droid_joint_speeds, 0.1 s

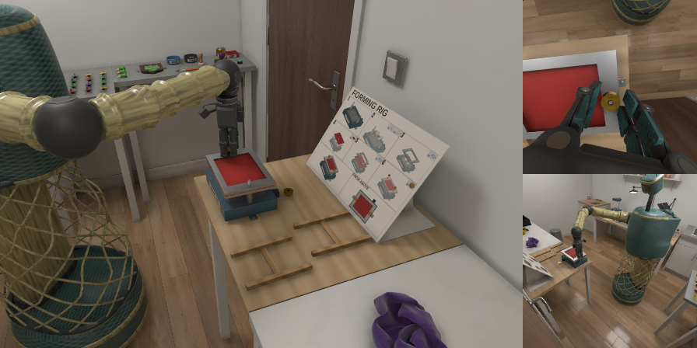R joints 97 22 83 97 96 85 -116, 723 73 119, 0 -1 -100, -19 98 -1, 39. Torso joints 636. Base. Camera 1048 -918 706, -18 81 -55, 98 22 0

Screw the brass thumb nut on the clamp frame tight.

[0.05, -0.03, -0.06, -0.02, 0.03, -0.01, 0.90, 0.65, 0.000, 0.000, 0.000, 0.00]
